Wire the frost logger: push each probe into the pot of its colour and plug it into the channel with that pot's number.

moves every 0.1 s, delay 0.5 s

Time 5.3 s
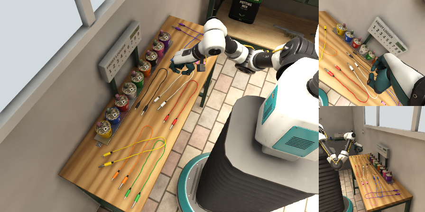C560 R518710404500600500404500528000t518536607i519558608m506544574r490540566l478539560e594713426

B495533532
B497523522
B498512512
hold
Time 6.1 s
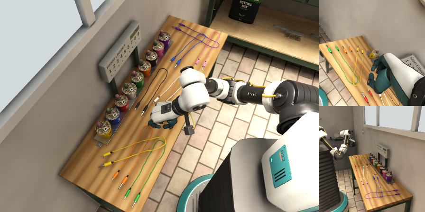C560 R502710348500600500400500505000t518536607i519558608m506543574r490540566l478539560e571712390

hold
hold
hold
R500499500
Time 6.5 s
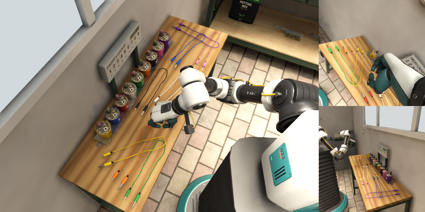C560 R502711350500600500400500505000t518536607i519558608m506543574r490540566l478539560e571712390

R500499498
R500499495498500500500
R499499492496500501500
R498500489493501501500
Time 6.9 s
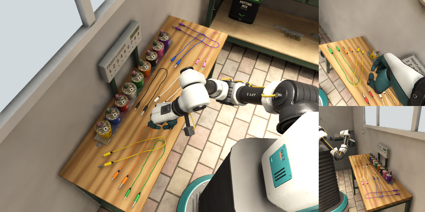C560 R502710349500600500400500505000t518536607i519558608m506543574r490540566l478539560e571712390

R498501485489502502500
R497501481485502502500
R497501478482503502500
R497499475479504501500
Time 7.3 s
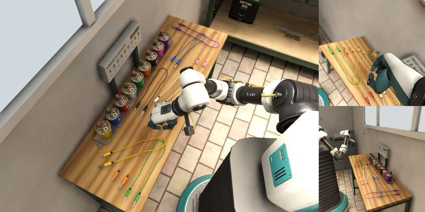C560 R502711348500600497400500505000t518536607i519558608m506543574r490540566l478539560e571713389

R498497473475505500500
R498494472472506499500
R498491471468507498500
R497487472465508497500
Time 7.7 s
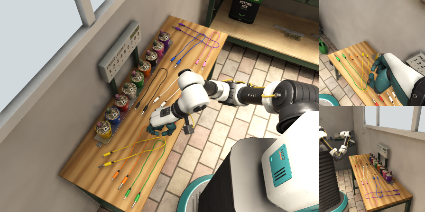C560 R500711340497597477400499508000t518536607i519558608m506543574r490540566l478539560e574714389

R497483476462510495500
R496480480459512493500
R494478486457513490500
R492476494455514488500
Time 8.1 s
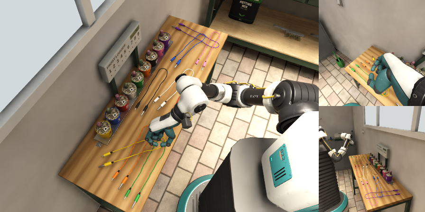C560 R499709327495581441401505516000t518536607i519558608m506543574r490540566l478539560e579716388

R490475504453516487500
R487477514452517486500
R485481524451517484500
R484487533451518484500
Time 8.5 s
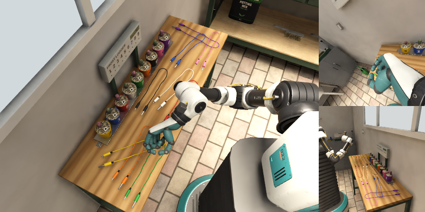C560 R497698318486528405408532523000t518536607i519558608m506543574r490540566l478539560e587718386

R484494541452519484500
R485502548452519484500
R487509554453519485500
R490518558454520485500
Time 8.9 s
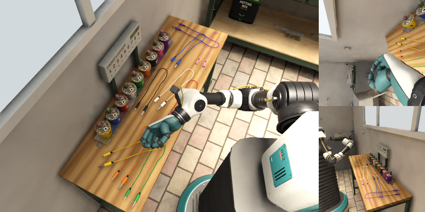C560 R491688324466474410421560512000t518536607i519558608m506543574r490540566l478539560e595720385

R495525558456521486500
R500530556459521488500
R504534554462521490500e517498494
R508536549466521491500e515499496
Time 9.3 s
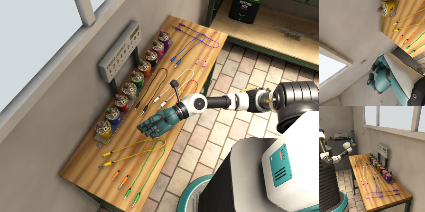C560 R483688350432436465439576478000t518536607i519558608m506543574r490540566l478539560e604720384

R511537545469520492500e514498497
R514535539473519494500
R515533534477517495500
R515528527482515496500
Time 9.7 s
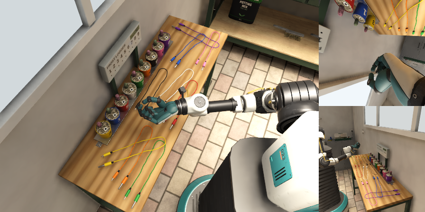C560 R483700373420443517442568456000t518536607i519558608m506543574r490540566l478539560e612719383

R513523522485513496500
R511519516488510497500
R508512510492507498500
R504507505496504499500
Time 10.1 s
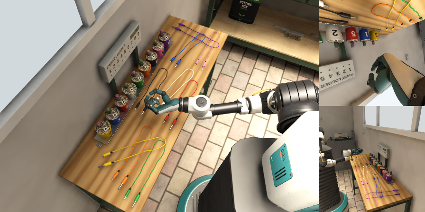C560 R489717393425466558435554447000t518536607i519558608m506543574r490540566l478539560e617718382

R501502501
hold
hold
hold
